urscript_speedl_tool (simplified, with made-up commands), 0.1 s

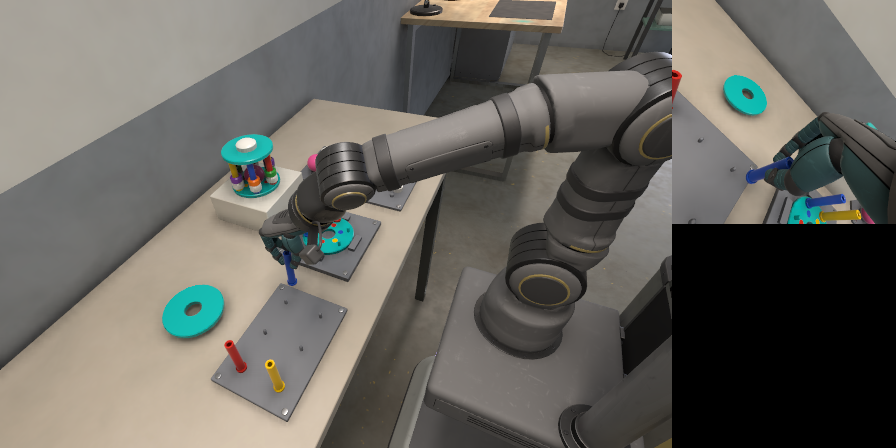R -109 434 381, -1 100 1, -89 -1 45, 3, tips 13 27 104, 13 48 105, 6 37 58. Base. Camera 545, -5 68 73, 100 7 0

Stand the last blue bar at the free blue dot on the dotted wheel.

speedl(in_tool([-0.229, -0.027, -0.017, 0.00, 0.00, 0.00]), a=5)
rq_move(255)
set_thumb([0.009, 0.017, -0.008])
set_index([0.000, -0.010, -0.005])
set_middle([0.000, 0.001, -0.016])
set_base([0.000, 0.000, 0.00])
